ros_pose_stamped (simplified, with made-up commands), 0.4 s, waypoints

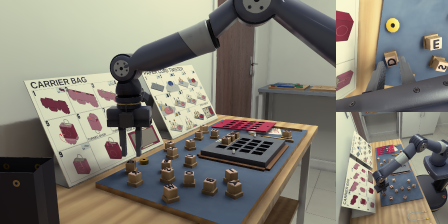R 651 211 73, -1 -1 -100, -88 -47 1, 28. Base. Camera 154 784 337, 54 -82 -20, -84 -55 -1
pose: {position: {x: 0.6510, y: 0.2106, z: 0.0735}, orientation: {x: 0.857, y: -0.516, z: -0.003, w: 0.006}}
gripper: {position: 0.0278}
base: {forward: 0.0000, left: 0.0000, turn_left: 0.000}

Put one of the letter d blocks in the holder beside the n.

pose: {position: {x: 0.6532, y: 0.2158, z: 0.0682}, orientation: {x: 0.851, y: -0.525, z: -0.001, w: 0.004}}
base: {forward: -0.0001, left: 0.0000, turn_left: 0.000}
